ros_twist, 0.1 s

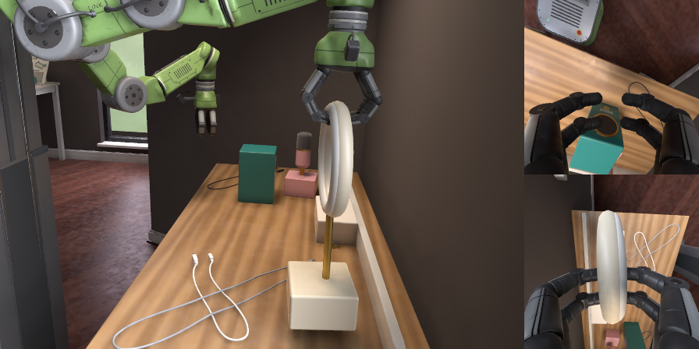R 650 -181 1160, -1 0 -100, -100 -6 1, 18, tips 18 -18 129, 18 17 130, -18 17 130, -18 -17 130. L 284 472 980, 0 0 -100, -34 94 0, 24, tips 18 20 131, 18 -20 131, -18 -20 131, -18 20 131. Base. Camera 583 -898 1292, -7 95 -30, 100 9 4

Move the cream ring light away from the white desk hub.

right_twist: {linear: {x: 0.039, y: -0.061, z: -0.067}, angular: {x: 0.00, y: 0.00, z: 0.00}}
right_gripper: {position: 0.003}
right_thumb: {thumb_x: 0.000, thumb_y: 0.000, thumb_z: 0.000}
right_index: {index_x: 0.000, index_y: 0.000, index_z: 0.000}
right_middle: {middle_x: 0.000, middle_y: 0.000, middle_z: 0.000}
right_ring: {ring_x: 0.000, ring_y: 0.000, ring_z: 0.000}
left_twist: {linear: {x: 0.000, y: -0.004, z: 0.002}, angular: {x: 0.00, y: 0.00, z: 0.00}}
left_gripper: {position: 0.024}
left_thumb: {thumb_x: 0.000, thumb_y: 0.000, thumb_z: 0.000}
left_index: {index_x: 0.000, index_y: 0.000, index_z: 0.000}
left_middle: {middle_x: 0.000, middle_y: 0.000, middle_z: 0.000}
left_ring: {ring_x: 0.000, ring_y: 0.000, ring_z: 0.000}
cmd_vel: {linear: {x: 0.000, y: 0.000}, angular: {z: 0.00}}
